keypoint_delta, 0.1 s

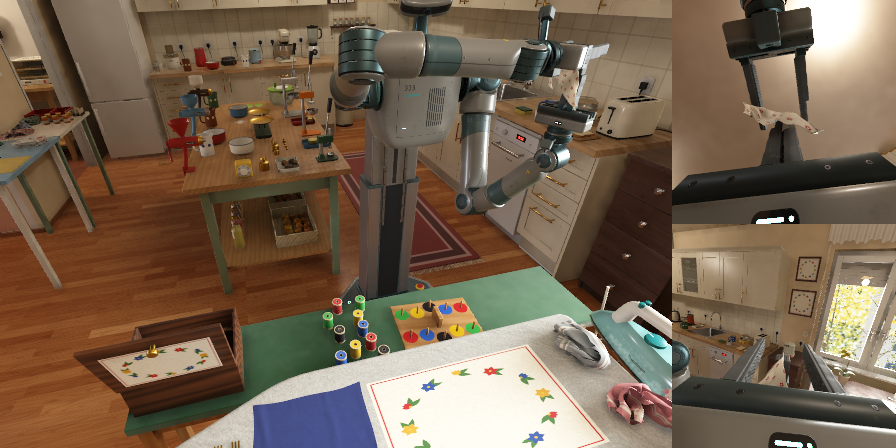R 600 133 976, 81 0 58, 58 0 -81, 70. L 602 161 977, 0 -100 0, 59 0 -81, 2. Base. Camera 1633, -2 54 84, 100 3 0

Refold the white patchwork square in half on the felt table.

R500501500486499519514500480 L502500501491500501497500494 B500500500
